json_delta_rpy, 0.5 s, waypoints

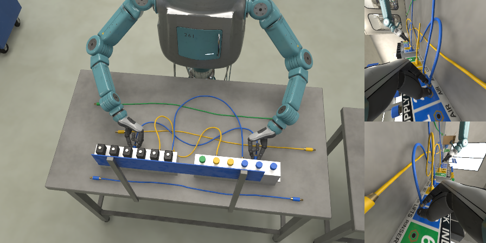R 597 -231 49, 75 2 -66, -2 100 0, 3, tips 16 34 124, 16 60 125, 7 45 62. L 585 288 53, 76 1 -65, -1 100 0, 2, tips 10 -34 125, 16 -57 126, 6 -45 63. Base. Camera 1146 112 1427, -45 -10 -89, -13 99 -4

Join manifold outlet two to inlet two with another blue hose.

{"right": {"position": {"x": 1.0, "y": -0.3, "z": 0.1}, "rotation": {"roll": 0.0, "pitch": -0.1, "yaw": -0.1}, "grip": 0.00, "thumb": {"thumb_x": 0.8, "thumb_y": 16.1, "thumb_z": -5.1}, "index": {"index_x": 2.0, "index_y": -15.2, "index_z": -5.1}, "middle": {"middle_x": 0.0, "middle_y": 0.1, "middle_z": 0.1}}, "left": {"position": {"x": 3.3, "y": 2.5, "z": -1.9}, "grip": 0.00, "thumb": {"thumb_x": 4.9, "thumb_y": -19.8, "thumb_z": -6.7}, "index": {"index_x": 3.3, "index_y": 19.5, "index_z": -8.1}, "middle": {"middle_x": 0.0, "middle_y": -0.1, "middle_z": 0.0}}, "base": {"forward": 0.1, "left": 0.0, "turn_left": 0.0}}
